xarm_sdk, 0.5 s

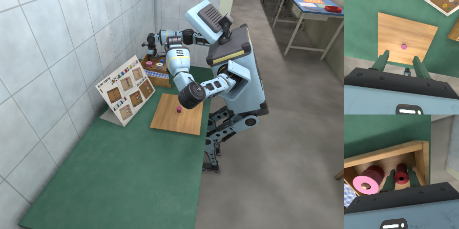R 698 -318 37, 1 1 -100, -1 -100 -1, 31. L 382 286 283, 0 1 -100, 1 -100 -1, 65. Base. Camera 187 1241 912, 14 -72 -68, -97 -22 3
right.set_servo_cartesian([697.8, -317.6, 36.9, -179.2, -0.4, -0.4])
right.set_gripper_position(242)
left.set_servo_cartesian([381.9, 285.9, 283.3, -179.6, -0.3, 0.6])
left.set_gripper_position(499)
base.move(0.0, 0.0, 0.0)

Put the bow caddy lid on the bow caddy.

right.set_servo_cartesian([696.5, -318.3, 36.3, -179.5, -0.3, -0.3])
right.set_gripper_position(358)
left.set_servo_cartesian([381.9, 285.6, 283.3, -179.6, -0.3, 0.6])
